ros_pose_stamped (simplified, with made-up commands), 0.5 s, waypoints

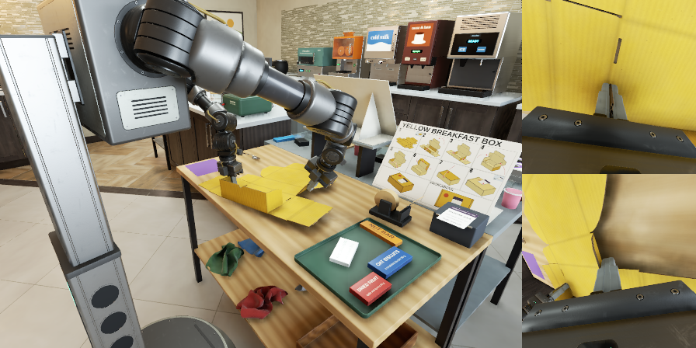R 622 -147 849, 9 49 -87, 6 -87 -49, 0. L 467 139 797, 9 -8 -99, 6 -99 9, 2. Base. Camera -181 -748 1349, 61 68 -41, 73 -68 -2
right_pose: {position: {x: 0.6224, y: -0.1473, z: 0.8488}, orientation: {x: -0.966, y: -0.016, z: -0.050, w: 0.255}}
right_gripper: {position: 0.0000}
left_pose: {position: {x: 0.4674, y: 0.1390, z: 0.7974}, orientation: {x: 0.998, y: 0.031, z: 0.044, w: 0.043}}
left_gripper: {position: 0.0023}
base: {forward: 0.0000, left: 0.0000, turn_left: 0.000}

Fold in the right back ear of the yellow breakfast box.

right_pose: {position: {x: 0.6201, y: -0.0908, z: 0.8488}, orientation: {x: -0.981, y: -0.021, z: -0.059, w: 0.184}}
left_pose: {position: {x: 0.4689, y: 0.1376, z: 0.7914}, orientation: {x: 0.998, y: 0.031, z: 0.052, w: -0.003}}
left_gripper: {position: 0.0005}
base: {forward: 0.0000, left: 0.0000, turn_left: -0.001}
